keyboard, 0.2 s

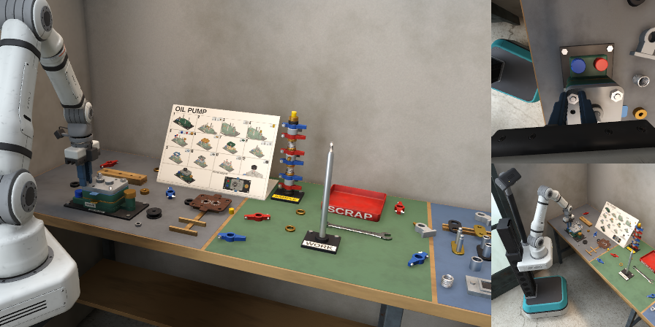R -489 563 1299, 0 100 0, 32 0 95, 17. Base. Camera 1459, 1 35 94, 100 -3 0

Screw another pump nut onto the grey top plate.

> x17
